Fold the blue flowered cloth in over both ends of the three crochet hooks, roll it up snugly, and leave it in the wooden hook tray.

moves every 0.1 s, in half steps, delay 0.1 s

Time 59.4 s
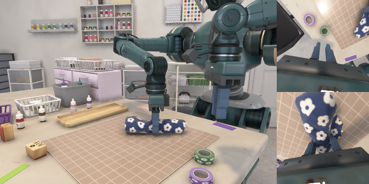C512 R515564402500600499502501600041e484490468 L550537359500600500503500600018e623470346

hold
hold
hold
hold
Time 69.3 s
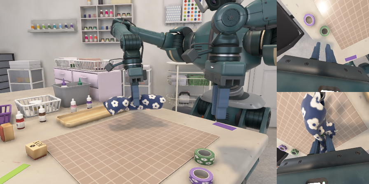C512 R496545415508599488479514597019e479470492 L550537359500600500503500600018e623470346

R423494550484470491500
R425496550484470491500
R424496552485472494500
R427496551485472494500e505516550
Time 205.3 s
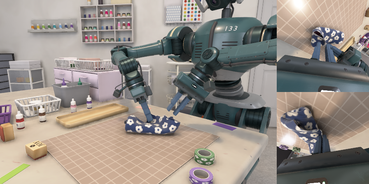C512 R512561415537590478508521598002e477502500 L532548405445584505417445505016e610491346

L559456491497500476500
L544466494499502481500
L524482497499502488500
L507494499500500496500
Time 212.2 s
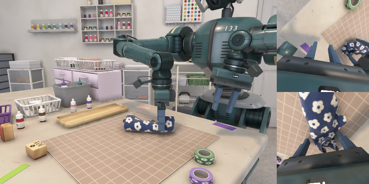C512 R520562405500600500508500600090e483492470 L569546396482598502402482506036e633489343

hold
hold
R500500500500500500485
hold
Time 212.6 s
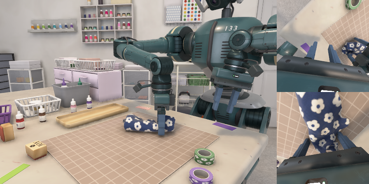C512 R520564405500600500507500600089e484494469 L569546396482598502402482506036e633489343

R499500497
hold
hold
R500500500500500500488
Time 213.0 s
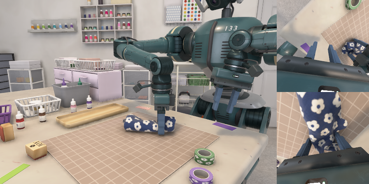C512 R520564405500600500507500600075e484494469 L569546396482598502402482506036e633489343

hold
hold
hold
R500500500500500500490
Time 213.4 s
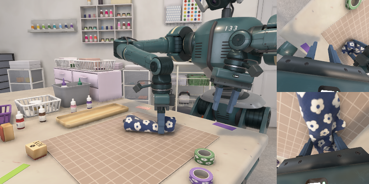C512 R520564405500600500507500600063e484494469 L569546396482598502402482506036e633489343

R500498500
R500496500500500500497
R500492500
R500488500500500500495
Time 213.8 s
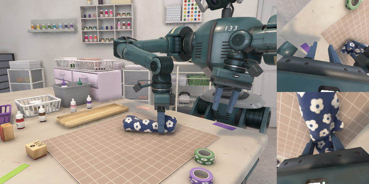C512 R520564405500600500507500600051e484493469 L569546396482598502402482506036e633489343

R500488500
R500490500
R500494500
hold
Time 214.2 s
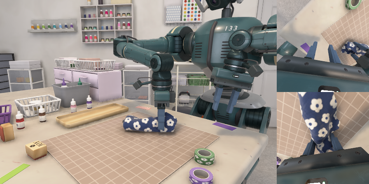C512 R520561405500600500507500600046e484492469 L569546396482598502402482506036e633489343

R500498500500500500490
hold
R499500502500500500497
hold
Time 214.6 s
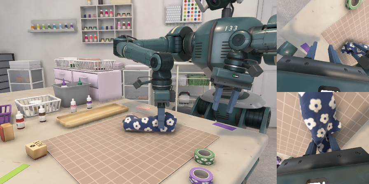C512 R520561405500600500507500600035e483492469 L569546396482598502402482506036e633489343

R500500500
hold
R500500500500500500490
hold
R500500500500500500497
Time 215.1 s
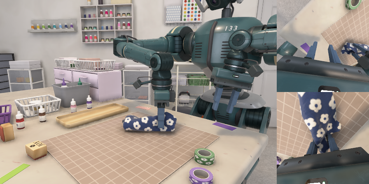C512 R520561405500600500507500600027e483492469 L569546396482598502402482506036e633489343

hold
R500500500500500500490
hold
R500500500500500500497
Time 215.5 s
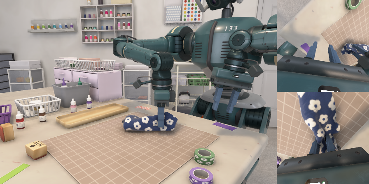C512 R520561405500600500507500600016e483492469 L569546396482598502402482506036e633489343

hold
R500500500500500500493
R500500500500500500494
R500500500
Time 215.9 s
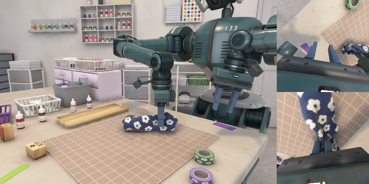C512 R520561405500600499507501600006e483492469 L569546396482598502402482506036e633489343

R500500500500500500495
hold
hold
hold
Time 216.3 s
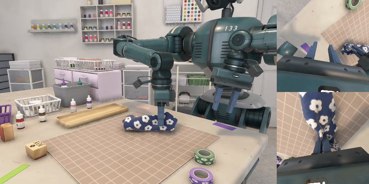C512 R520561405500600499507501600004e483492469 L569546396482598502402482506036e633489343

hold
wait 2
R500498504500500500512
R501496510500500500526
R500496513
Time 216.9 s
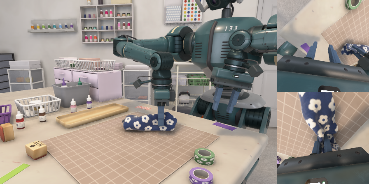C512 R520560406500600500507501600014e483492470 L569546396482598502402482506036e633489343

R498496512501500498524
R497496514500500491500
R494498515499500481500
R490500519498500478500
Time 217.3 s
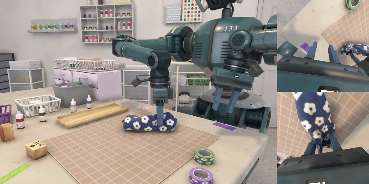C512 R520559409505600499507500600042e482492473 L569546396482598502402482506036e633489343

R487500525499502477500
R486500531499502477500
R484502534499500477500
R483502536497500476500
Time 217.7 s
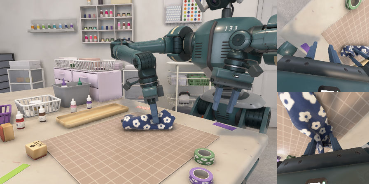C512 R517560415522598498508500600042e478495484 L569546396482598502402482506036e633489343

R483504536498500478500
R486510534
R491510529500500496494
R492492519
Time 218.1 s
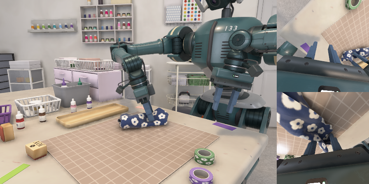C512 R513560422534594496508501600043e476498495 L569545396482598502402482506036e633489343

R493472508502500501500
R494456494
R493452487
R493468480
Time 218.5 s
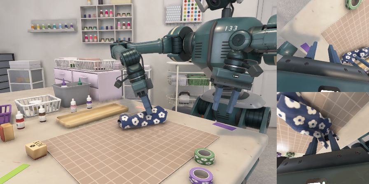C512 R512553423534594496508501600036e476496498 L569546396482598502402482506036e633489343

R494484477
R497494485
hold
hold
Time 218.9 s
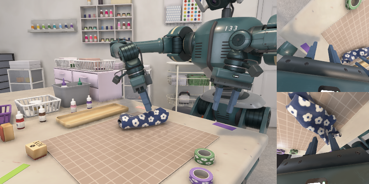C512 R511550419534594497508501600036e476494495 L569545396482598502402482506036e633489343

hold
R492508511500486509496 L493504512501500503470
R484516525499474515500 L483506527502500505500
R481518531497470519500 L476508540501502507500
R481518531497468519500 L472508548500500509500e439504503
